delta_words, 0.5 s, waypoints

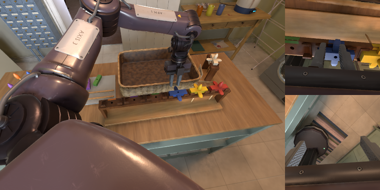R 553 367 63, 0 100 0, 80 0 -59, 110. L 161 485 419, 3 98 -21, 99 0 15, 26. Base. Head 36 54. Camera 1541, 0 81 58, 100 0 0

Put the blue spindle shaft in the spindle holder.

R left 1 up 1 L left 159 up 5 away 80 tipaway 12 ccw 1 tipleft 2 open 7 B500500500
